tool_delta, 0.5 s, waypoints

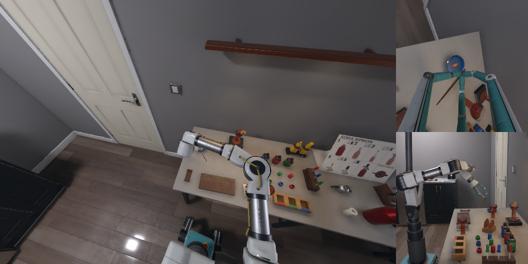R -6 845 543, 22 78 59, 80 -49 35, 0, tips 0 -7 198, 2 3 199, -5 3 199. Base. Camera 982, 0 78 62, 100 0 0

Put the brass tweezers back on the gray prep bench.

R447443506547483421537t500523490i472482483m529483484 B500500500
